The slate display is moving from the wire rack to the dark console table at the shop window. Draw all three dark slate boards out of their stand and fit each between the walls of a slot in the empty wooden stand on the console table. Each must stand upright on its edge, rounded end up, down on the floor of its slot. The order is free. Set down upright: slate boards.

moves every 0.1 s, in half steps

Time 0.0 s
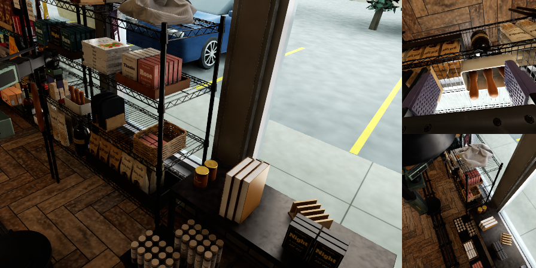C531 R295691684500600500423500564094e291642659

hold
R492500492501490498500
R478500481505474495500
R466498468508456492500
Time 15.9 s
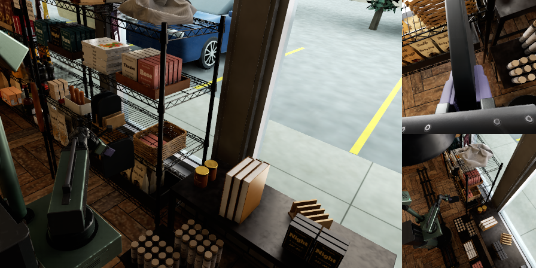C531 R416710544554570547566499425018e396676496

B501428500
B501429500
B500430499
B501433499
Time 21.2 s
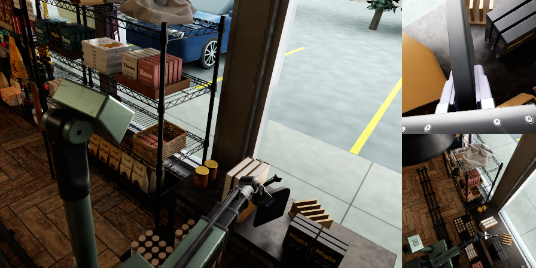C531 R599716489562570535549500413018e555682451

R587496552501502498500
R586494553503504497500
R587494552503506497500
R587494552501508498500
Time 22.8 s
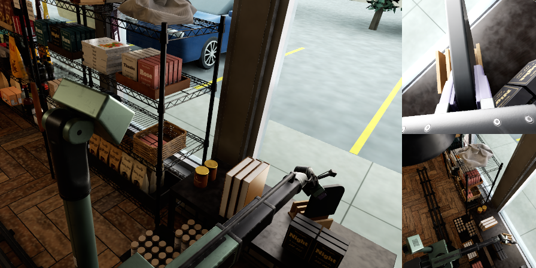C531 R662716503568571518526500403018e611682476

R500494494
hold
hold
R501494504
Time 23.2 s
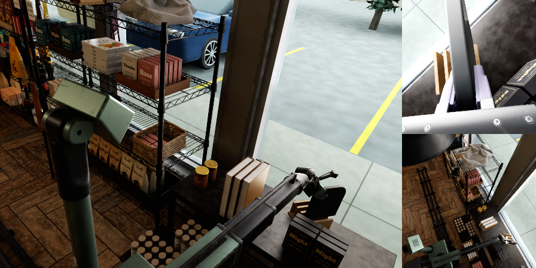C531 R662716502568571518525500403018e611682475

R504494507499500496500
hold
R500494500
hold
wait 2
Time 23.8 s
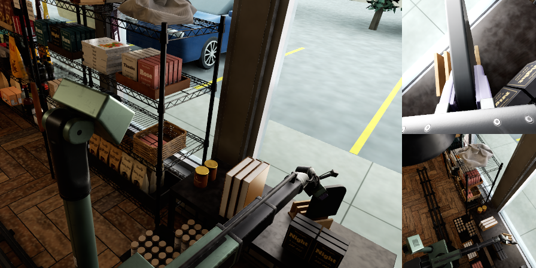C531 R663716503569571518525499403018e612682476

hold
hold
R498494499
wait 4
R498496499
R498498499
R498502499
R498502499
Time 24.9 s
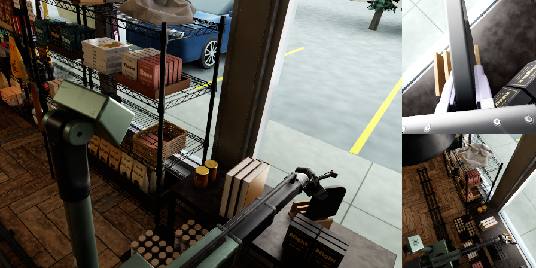C531 R663717503568571517525499403018e612682476

R499502498e498508499
R499504498e500510500
R498506501e500512500
R498504501e500510500
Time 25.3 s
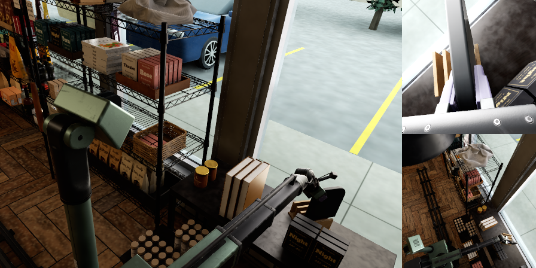C531 R663719503568571518525499403018e612684476

R498502499e500510500
R498502499e499508498
R498502499e500508500
R498502499e500508500
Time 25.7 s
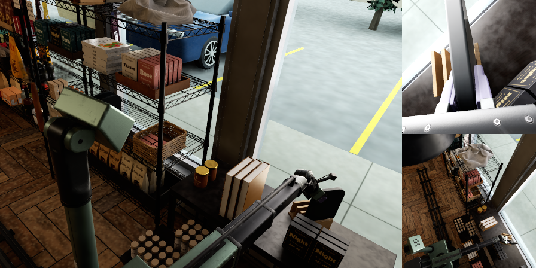C531 R663721503568571518525499403018e612686476

R499500498e500506500
R499498498e500504500
hold
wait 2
R498498501
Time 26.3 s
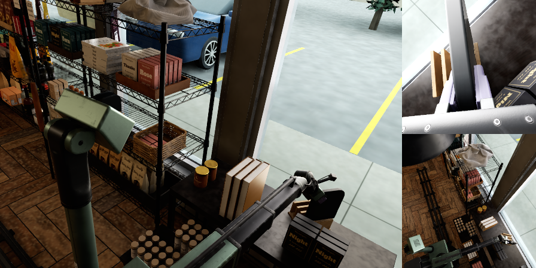C531 R663722503568571518525499403018e612687476

R498510501e496516499
R498528499e498532499
R498542499e499542498
R498548499e500544500
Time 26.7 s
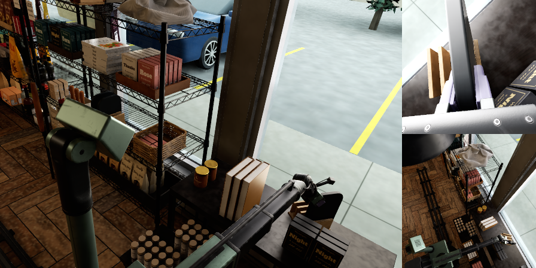C531 R663728503568571517525499403018e612693476

R498548499e500544500
R499540498e498542499
R500528500502500493500e493538498
R498512501e498520501
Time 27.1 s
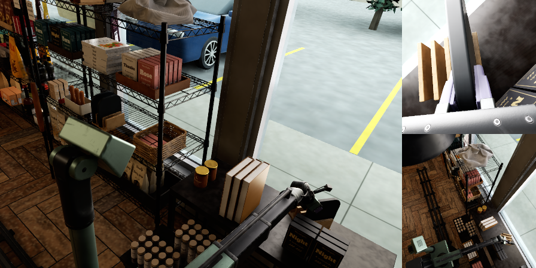C531 R663737503569570518526499403018e612703476

hold
R498500501
hold
hold
R500496500501500498500
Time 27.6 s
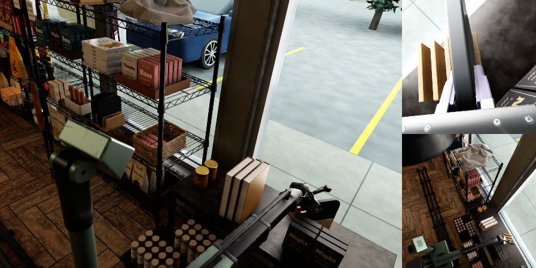C531 R663737503569570518525500403018e611703476

hold
hold
hold
R501502502500500500510
R501500502500500500505
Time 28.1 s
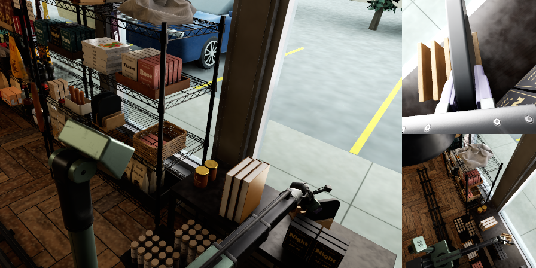C531 R663737503569570518526500403018e612703476

hold
hold
hold
hold
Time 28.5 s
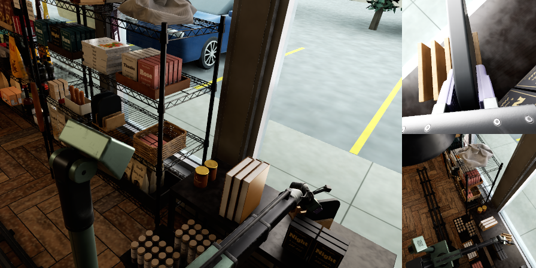C531 R663737503569570518526500403023e611703476

hold
R500500500
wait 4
R502502499499500502500
hold
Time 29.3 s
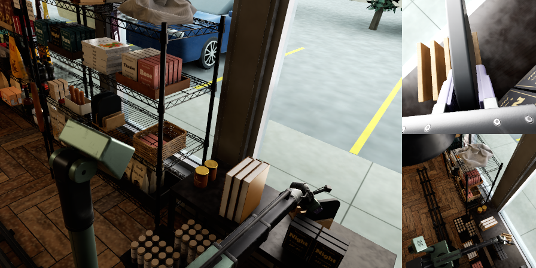C531 R663738503569570518525500403023e612703476

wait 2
R500498500
R500488500e500488500
R500474500e500474500
R500460500e498464501
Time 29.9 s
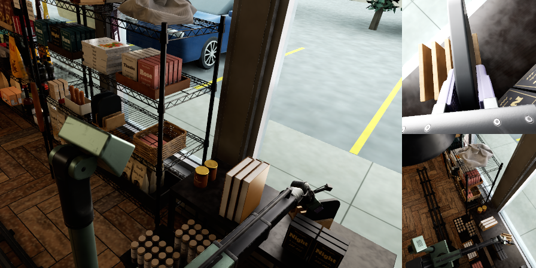C531 R663735503569570518525500403023e612700476

R500448500e496456499
R500444500e494456500
R500446500e496456499
R500450500e498458501
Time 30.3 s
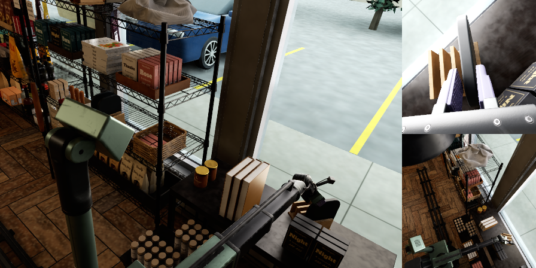C531 R663724503570569518525500403023e611690476

R500448500e498458501
R500448500e498458501
R500450500e498458501
R500454500e501458502
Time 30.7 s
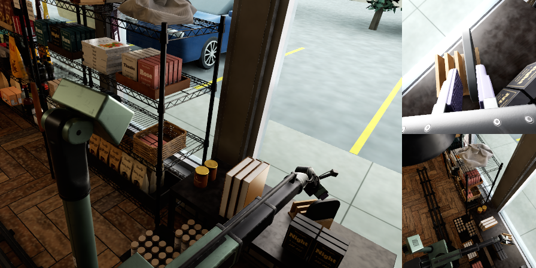C531 R663714503570569518525500403023e611680476

R500466500e505460503
R500482500e502478501
hold
hold
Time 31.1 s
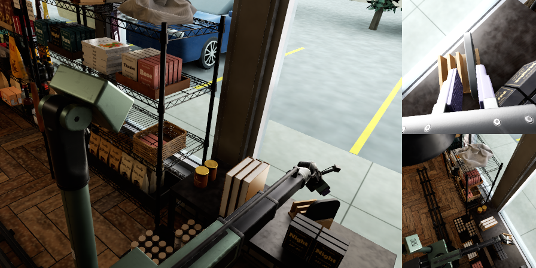C531 R663709503569571518525500403023e612675476

R477500494500498500500
R451500487500496500500
R426498481500494500500
R415500478500494500500
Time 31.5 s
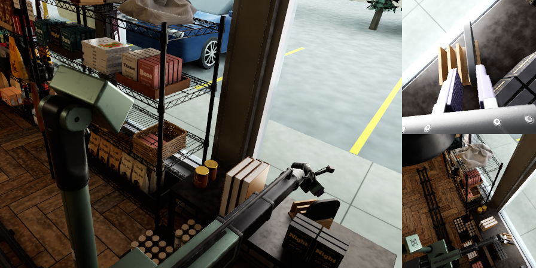C531 R653710500568570520528500404023e603675472

R406500475500494500500
R401500474500492500500
R401500474500492500500
R399500474500492500500
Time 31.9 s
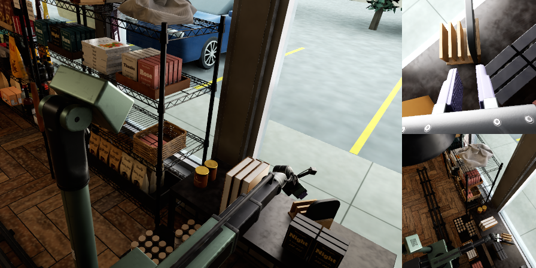C531 R631709495567570524534500406023e583675464

R399502474499492502500
R400502476499492502500
R400500478500494500500
R398500479500494500500
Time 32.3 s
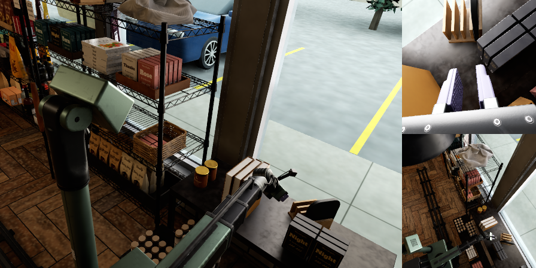C531 R609709489566570527539499408023e563675455

R398502479501492502500
R399502481499492502500
R398500485498492501500
R397500488500492500500
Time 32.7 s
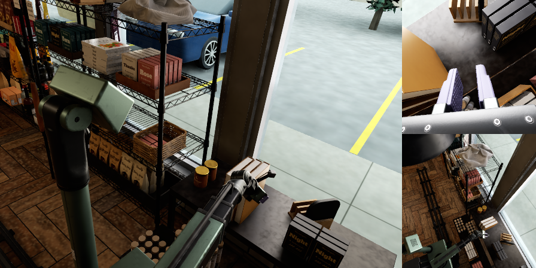C531 R586709485564570531544499410023e543675447

R397502488501492502500
R397502489501492502500
R396502492501494502500
R396502494498494501500
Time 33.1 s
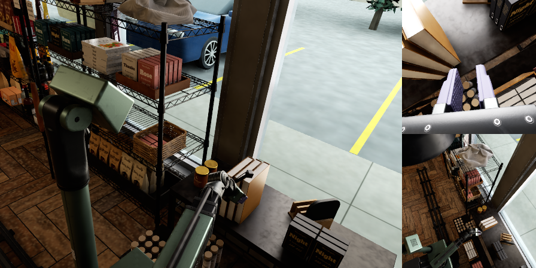C531 R563709482562570535549500413023e524675441

R397502496498492501500
R395502496501490502500
R396502498501492502500
R396500500501492502500
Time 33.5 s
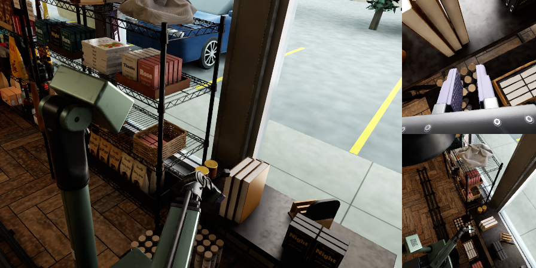C531 R539709481560570538554499416023e507675437

R396502500499490502500
R396502498498490501500
R396500500500490500500
R396502500501490502500
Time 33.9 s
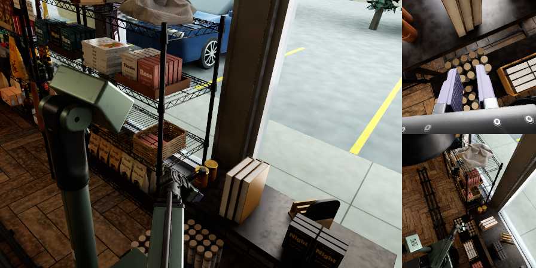C531 R516709480557570542560499420023e490675434

R404502498499490502500
R416502499499490502500
R437502499501492502500
R456500500
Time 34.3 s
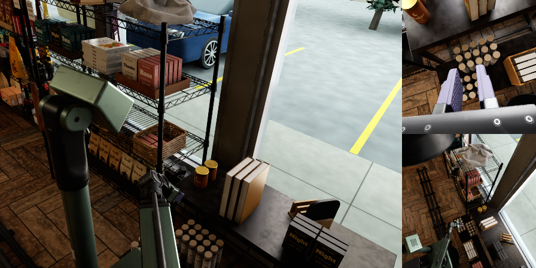C531 R498710479554570546565500424023e477675432

R477500500498498501500
R492502500498498501500
hold
hold
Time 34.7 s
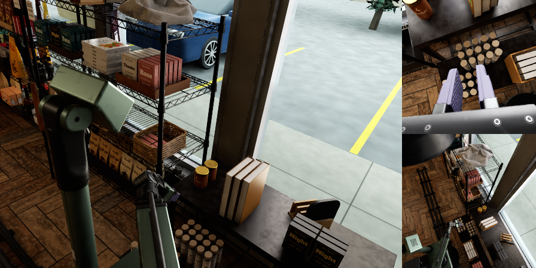C531 R495710479553571546566499425023e475675432

R501500502
hold
B500501500
B500505500
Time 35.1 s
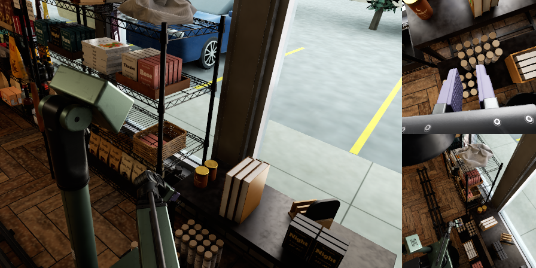C531 R495710479553571546566499425023e475675432

B500510500
B500516500
B500521500
B500526500
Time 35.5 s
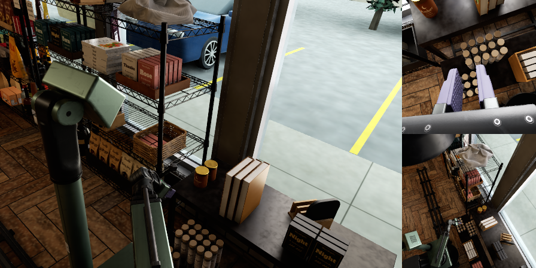C531 R489710484553571546566499425023e470675437

B499531500
B499536500
B500541500
B500545500
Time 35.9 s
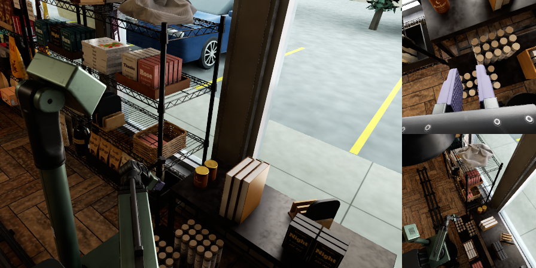C531 R476710495553571546566499425023e458675447

B499549500
B499553500
B499556500
B499559501
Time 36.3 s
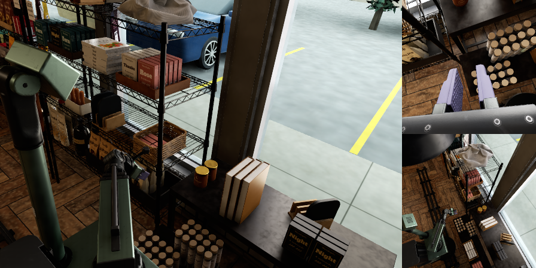C531 R457710510553571546566499425023e440675461

B499562501
B499565500
B500567500
B499569500
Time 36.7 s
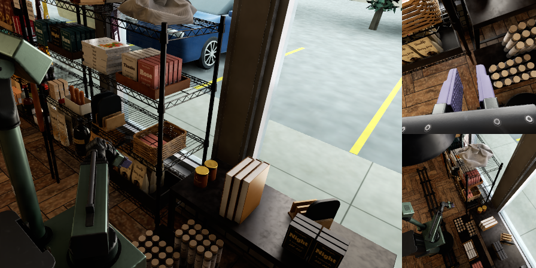C531 R434710529553571546566499425023e418675480

B499571500
B499572500
B499572500
B499572500
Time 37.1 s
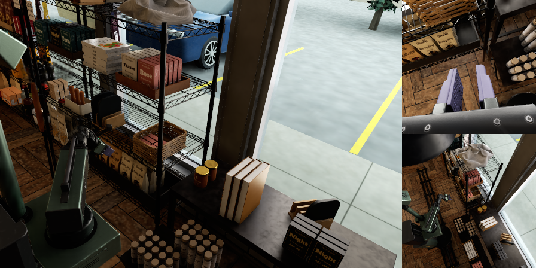C531 R409710549553571546566499425023e393675500

B499573501
B499572501
B499571500
B500570500
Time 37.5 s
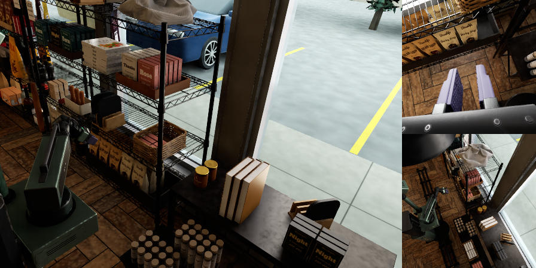C531 R384710569553571546566499425023e368675520

B499569500
B499566500
B500564500
B499561500
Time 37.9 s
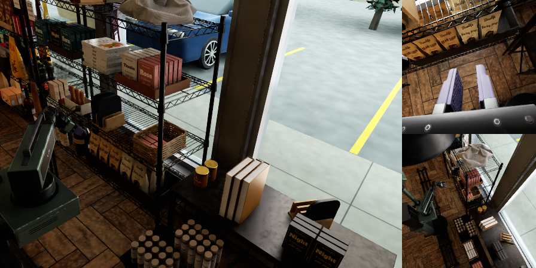C531 R362710588553571546566499425023e345675539

B499557500
B500554500
B499551500
B499547501
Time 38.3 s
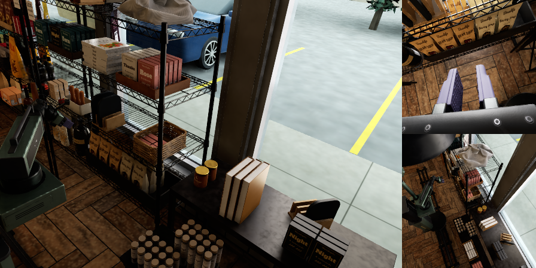C531 R343710603553571546566499425023e326675554

B500543501
B500538500
B500533500
B499529500
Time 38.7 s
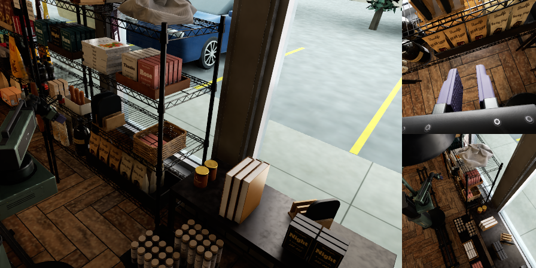C531 R330710613553571546566499425023e312675565

B499524500
B500518500
B500513500
B500508500
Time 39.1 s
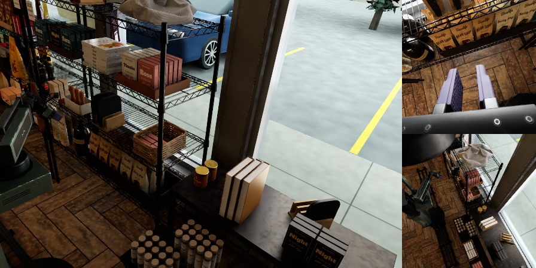C531 R324710618553571546566499425023e305675571

hold
hold
hold
hold
R501500502500500500511
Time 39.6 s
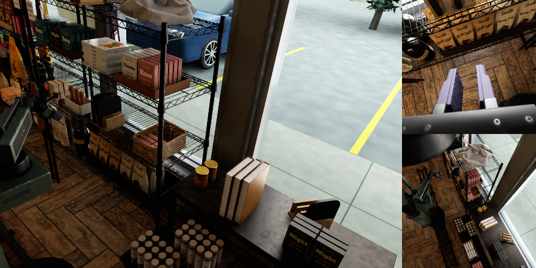C531 R324710618553571547566499425023e305675571

R508500506
R518500518500498500500
R538500539500494500500
R561500560500492500500
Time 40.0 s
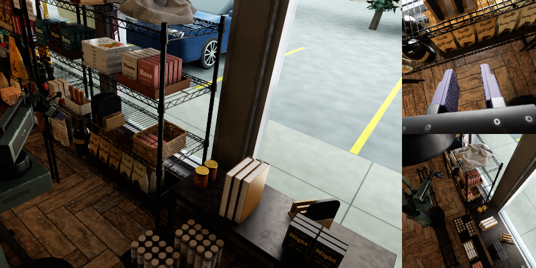C531 R329710623552571548568499427034e309675575

R571500569500490500500
R573500573500490500500
R573498573502490499500
R574498573502490499500
